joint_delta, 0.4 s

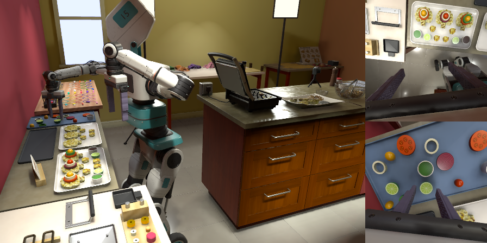R joints 90 78 -92 93 -90 87 -36, 430 -481 58, 0 1 -100, -78 63 0, 57. L joints 127 72 -91 115 -63 115 -131, 330 339 277, 0 0 -100, 0 -100 0, 128. Torso joints 366. Base. Camera 749 1414 648, -54 -77 -34, -82 57 0

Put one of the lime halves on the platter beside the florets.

R481495492499490477455500 L500499500500500500500500 B500500500
